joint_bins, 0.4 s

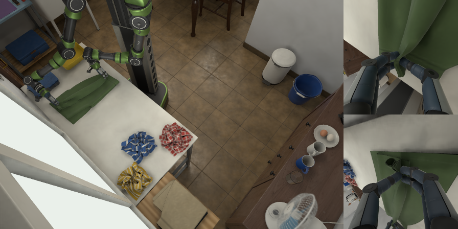R joints 36 26 52 70 -104 73, 562 -353 299, 17 54 -82, -25 -79 -57, 0, tips 0 -6 141, 12 7 144, -12 8 144. L joints -74 8 90 3 -93 147, 218 -132 290, 17 54 -82, -25 -78 -57, 0, tips 0 5 141, 12 -11 145, -12 -11 145. Torso joints 707. Base. Camera 1007 777 1827, -38 -17 -91, -34 94 -3

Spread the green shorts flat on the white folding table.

128 130 123 128 128 125 0 128 128 128 128 128 128 128 128 128 128 128 127 128 129 128 0 128 128 128 128 128 128 128 128 128 128 128 128 128
